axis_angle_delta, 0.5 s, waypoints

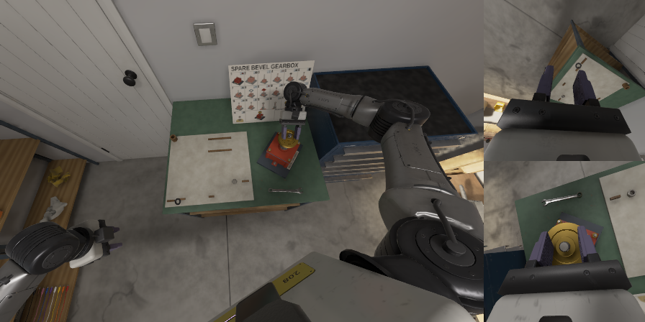R 427 -379 1027, -64 37 -68, 50 87 0, 44. L 360 330 1098, 0 0 -100, 100 -4 0, 36. Base. Head -28 68. Camera 210 -27 1628, 33 -18 -93, -47 -88 0

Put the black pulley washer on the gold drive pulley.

right position: 0.0 0.1 2.7; rotation: -0.62 -0.78 0.04 0.1
left position: 0.0 0.0 0.0
base: 0.0 0.0 0.0
head: 0.2 0.0
